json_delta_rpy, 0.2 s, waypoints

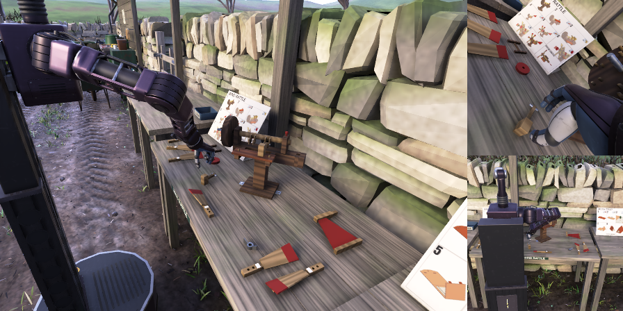R 495 -176 102, 0 0 -100, 97 23 0, 42, tips 13 12 104, 20 66 105, 5 66 106, -8 33 55, -18 33 50. Base. Camera 41 -1032 617, 52 73 -44, 82 -57 3

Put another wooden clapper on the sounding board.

{"arm": {"position": {"x": 0.4, "y": 0.1, "z": -21.5}, "thumb": {"thumb_x": -0.1, "thumb_y": 0.1, "thumb_z": 0.0}, "index": {"index_x": 0.8, "index_y": 0.5, "index_z": -0.2}, "middle": {"middle_x": 0.0, "middle_y": 0.1, "middle_z": 0.0}, "ring": {"ring_x": -0.1, "ring_y": 0.8, "ring_z": -0.6}, "little": {"little_x": 0.1, "little_y": 0.0, "little_z": 0.1}}, "base": {"forward": 0.1, "left": -0.1, "turn_left": 0.0}}
